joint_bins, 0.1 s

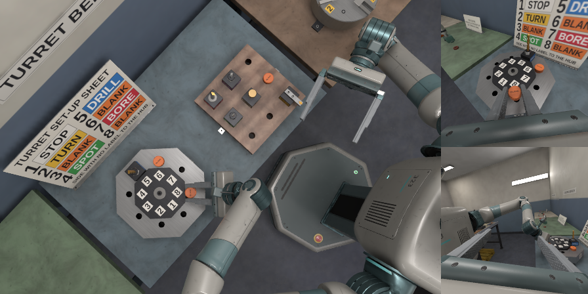R joints 32 33 -2 142 -67 68 4, 369 -74 373, -6 100 -7, 95 4 -29, 128. L joints 103 37 -121 133 -134 98 134, 591 269 133, 61 40 -69, 55 -84 0, 34. Torso joints 724. Camera 555 160 1221, 3 -6 -100, -86 -51 1

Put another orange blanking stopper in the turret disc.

128 128 128 128 128 128 128 255 128 128 128 128 128 128 128 48 128
